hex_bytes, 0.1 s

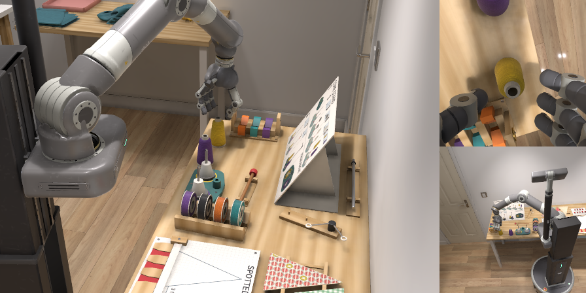R 6 868 1733, -9 100 5, -85 -10 52, 59, tips 0 -42 176, 30 40 178, 0 40 178, -30 40 178. Base. Camera 1010, 1 51 86, 100 -1 0

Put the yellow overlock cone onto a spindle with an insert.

8017EF8878008008009BB800800800800800800800800800800800800800800800
